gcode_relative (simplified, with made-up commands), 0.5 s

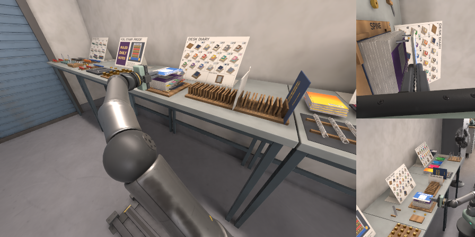R 698 155 97, 72 -69 0, 0 0 100, 3. Base. Head -9 34. Camera 20 137 256, 82 -12 -56, -15 -99 0

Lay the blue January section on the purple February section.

G91 G1 X0.1 Y-0.9 Z-13.2 A0.0 B0.0 C0.0 S0.0
